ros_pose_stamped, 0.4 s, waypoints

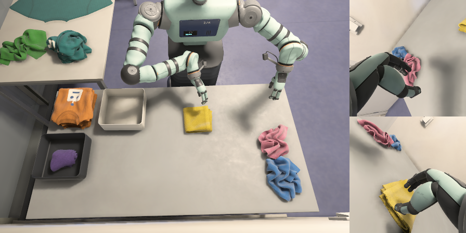R 404 13 847, 24 9 -97, 90 34 26, 41, tips 12 13 104, 18 66 105, 3 66 105. L 446 311 960, -9 0 -100, -99 8 9, 39, tips 13 -14 104, 18 -65 105, 3 -65 105. Base. Camera 948 -107 1797, -42 -2 -91, 2 100 -3
right_pose: {position: {x: 0.4041, y: 0.0126, z: 0.8470}, orientation: {x: 0.565, y: 0.815, z: 0.106, w: 0.076}}
right_gripper: {position: 0.0405}
right_thumb: {thumb_x: 0.0122, thumb_y: 0.0128, thumb_z: 0.1044}
right_index: {index_x: 0.0178, index_y: 0.0660, index_z: 0.1051}
right_middle: {middle_x: 0.0034, middle_y: 0.0659, middle_z: 0.1052}
left_pose: {position: {x: 0.4462, y: 0.3110, z: 0.9605}, orientation: {x: 0.676, y: -0.736, z: -0.030, w: 0.031}}
left_gripper: {position: 0.0390}
left_thumb: {thumb_x: 0.0127, thumb_y: -0.0136, thumb_z: 0.1044}
left_index: {index_x: 0.0176, index_y: -0.0651, index_z: 0.1053}
left_middle: {middle_x: 0.0030, middle_y: -0.0652, middle_z: 0.1051}
base: {forward: 0.0000, left: 0.0000, turn_left: 0.000}

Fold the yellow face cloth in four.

right_pose: {position: {x: 0.4041, y: -0.0036, z: 0.8629}, orientation: {x: 0.556, y: 0.824, z: 0.086, w: 0.062}}
right_gripper: {position: 0.0435}
right_thumb: {thumb_x: 0.0123, thumb_y: 0.0116, thumb_z: 0.1044}
right_index: {index_x: 0.0178, index_y: 0.0671, index_z: 0.1050}
right_middle: {middle_x: 0.0034, middle_y: 0.0671, middle_z: 0.1050}
left_pose: {position: {x: 0.4462, y: 0.3107, z: 0.9608}, orientation: {x: 0.676, y: -0.736, z: -0.031, w: 0.031}}
left_gripper: {position: 0.0389}
left_thumb: {thumb_x: 0.0128, thumb_y: -0.0134, thumb_z: 0.1044}
left_index: {index_x: 0.0176, index_y: -0.0658, index_z: 0.1053}
left_middle: {middle_x: 0.0030, middle_y: -0.0653, middle_z: 0.1050}
base: {forward: 0.0001, left: 0.0000, turn_left: 0.000}
